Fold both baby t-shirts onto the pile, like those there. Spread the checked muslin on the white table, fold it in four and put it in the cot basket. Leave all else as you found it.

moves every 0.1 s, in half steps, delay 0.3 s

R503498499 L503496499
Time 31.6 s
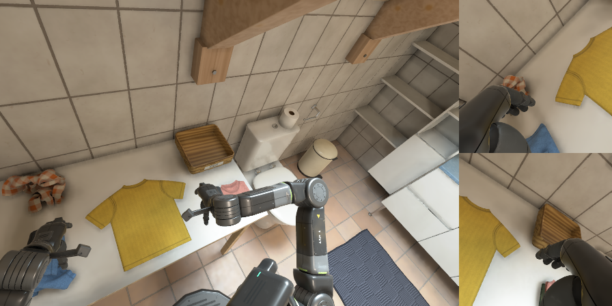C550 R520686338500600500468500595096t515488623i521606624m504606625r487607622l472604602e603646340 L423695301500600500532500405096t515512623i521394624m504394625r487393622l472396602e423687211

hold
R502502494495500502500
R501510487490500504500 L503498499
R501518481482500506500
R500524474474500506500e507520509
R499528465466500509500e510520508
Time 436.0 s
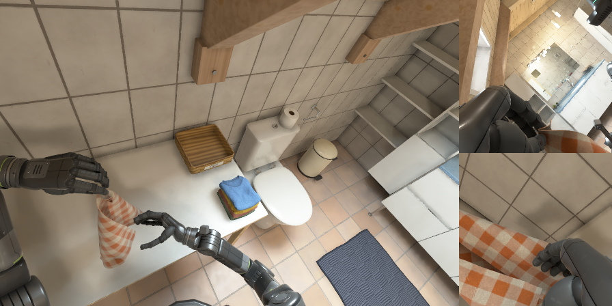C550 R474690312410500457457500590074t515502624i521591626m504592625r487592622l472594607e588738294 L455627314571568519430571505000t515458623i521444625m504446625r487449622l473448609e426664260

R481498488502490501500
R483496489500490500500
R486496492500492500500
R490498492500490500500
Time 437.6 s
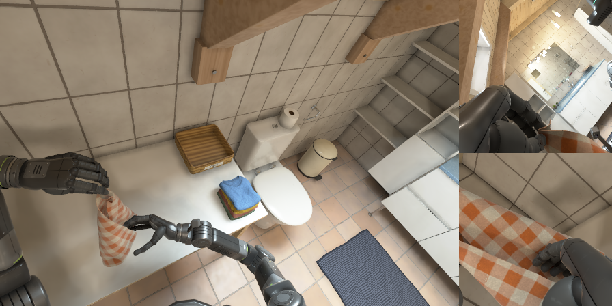C550 R468689307421500439439499579074t515502624i521591626m504592625r487592622l472594607e588731306 L455626314571568519430571505000t515458623i521444625m504446625r487449622l473448609e426664260

hold
hold
hold
hold
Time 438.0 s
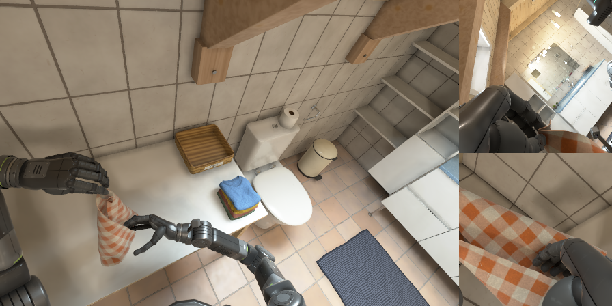C550 R468689307421500439439499579074t515502624i521591626m504592625r487592622l472594607e588731306 L455626314571568519430571505000t515458623i521444625m504446625r487449622l473448609e426664260

hold
hold
hold
hold
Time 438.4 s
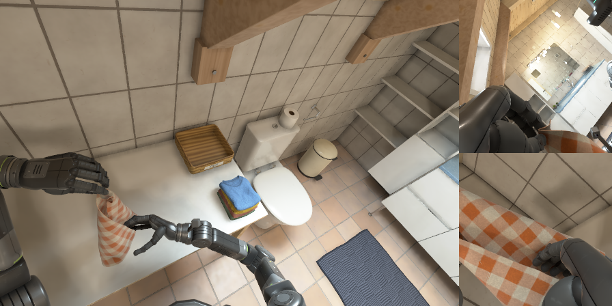C550 R468689307421500439439500579074t515502624i521591626m504592625r487592622l472594607e588731306 L455626314571568519430571505000t515458623i521444625m504446625r487449622l473448609e426664260

hold
hold
hold
hold
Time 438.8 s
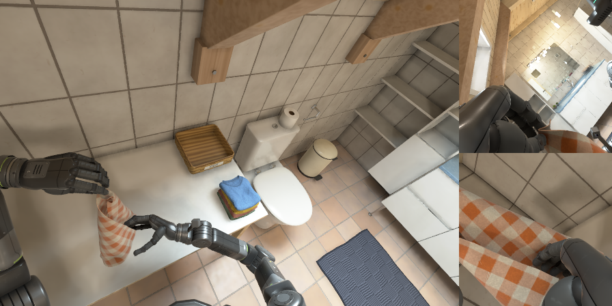C550 R468689307421500439439500579074t515502624i521591626m504592625r487592622l472594607e588731306 L455626314571568519430571505000t515458623i521444625m504446625r487449622l473448609e426664260

hold
hold
hold
hold
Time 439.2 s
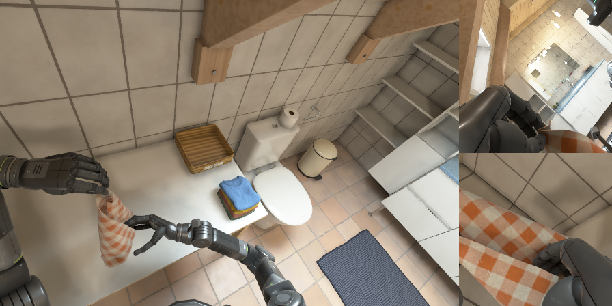C550 R468689307421500439439500579074t515502624i521591626m504592625r487592622l472594607e588731306 L455626314571568519430571505000t515458623i521444625m504446625r487449622l473448609e426664260

hold
hold
R503498499500498500500i500501500m500499500l500499500
R502500501500494500500t501502500r500496500l500496502
R503502503500488500500t501506500i500498500m500498500r500495500l500495502
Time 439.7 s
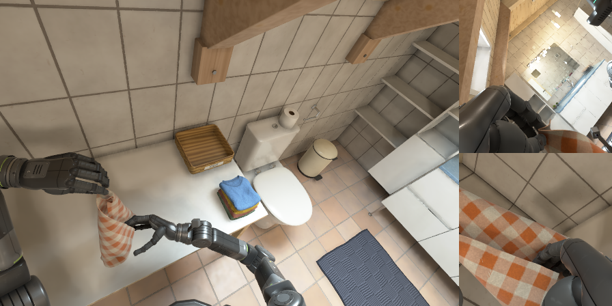C550 R468689307421500439439500579074t515502624i521591626m504592625r487592622l472594607e588731306 L455626314571568519430571505000t515458623i521444625m504446625r487449622l473448609e426664260

R503502503500486500500t500504500i500497500m500496500l500497501
R504500506500486500500t500505500i500497500m500495500r500496500l500497501
R502502505500486500500i500496500m500495500l500498500
R502502505500486500500t500504500m500495500r500496500l500499499e509468530
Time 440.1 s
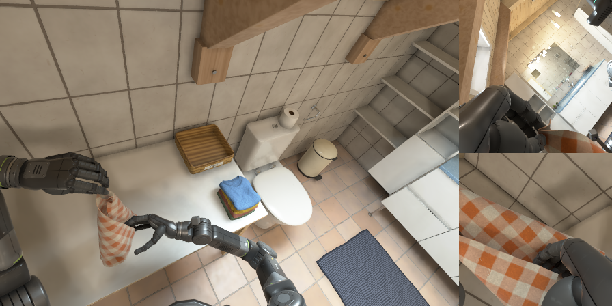C550 R468690307425500434434500575070t515505624i521591626m504590625r487588622l472590609e589728309 L455626314571568519430571505000t515458623i521444625m504446625r487449622l473448609e426664260

R502502505500486500500t500503500i500496500l500500499
R502500505500486500500t500504500i500496500m500495500r500496500l499501499
R501500503500484500500t500504500i500496500l499503498
R501498503500484500500t500504500i500496500m500495500r500495500l499508498
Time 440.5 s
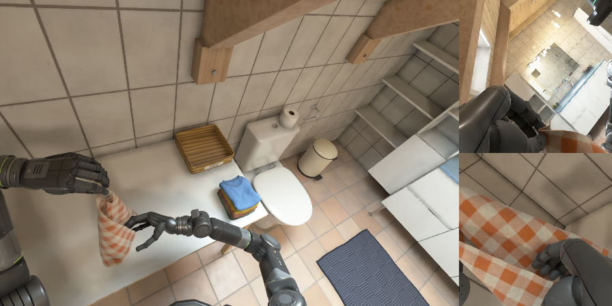C550 R469691308431500427427500569061t515509624i521586626m504584625r487584622l473584611e591722315 L455626314571568519430571505000t515458623i521444625m504446625r487449622l473448609e426664260

R501498503500488500500t500504500i500495500
R502498501502492501500t500504500m500495500r500495500e492496503
R502498501502494501500t500504500i500495500m500496500r500495500
R501500503500494500500t500504500i500495500m500495500r500495500
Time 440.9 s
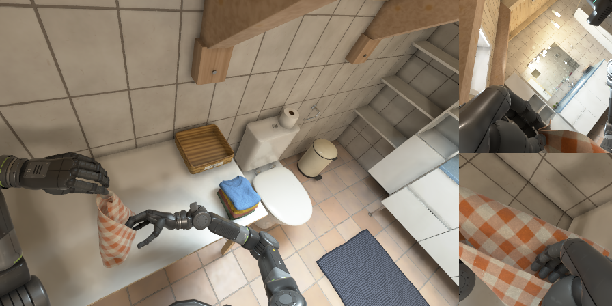C550 R469691309440500420420500560051t515514624i521581626m504579625r487580622l473586610e589721317 L455626314571568519430571505000t515458623i521444625m504446625r487449622l473448609e426664259

Rt500504500i500494500m500495500r500495500
R502498501500496500500t500504500i500494500m500495500r500495500
R501498503500496500500t500504500i500494500m500495500r500495500
R501498503500494500500t500506500i500494500m500495500r500495500
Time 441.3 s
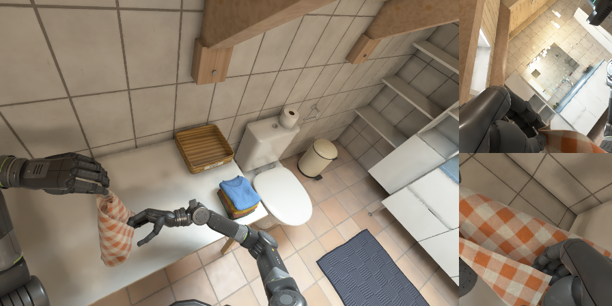C550 R469691309444500417417500556041t515519624i521575626m504573625r487574622l472590609e588721317 L455626314571568519430571505000t515458623i521444625m504446625r487449622l473448609e426664259

R500500500500494500500t500504500i500494500m500495500r500495500
Rt500506500i500493500m500495500r500495500
R501498498500496500500i500494500m500495500r500495500
R502498501500496500500t500504500i500494500m500495500r500495500
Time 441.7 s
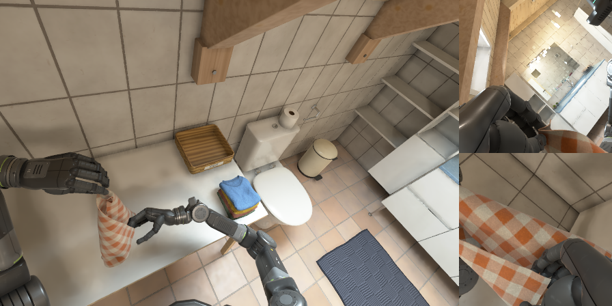C550 R469691310446500416416500554028t515524625i521568626m504567625r487568622l472590609e587721317 L455626314571568519430571505000t515458623i521444625m504446625r487449622l473448609e426664259

R502498501500496500500t500504500m500496500r500496500
Rt500504500
Rt499504500
Rt500501499i500497499r500497500
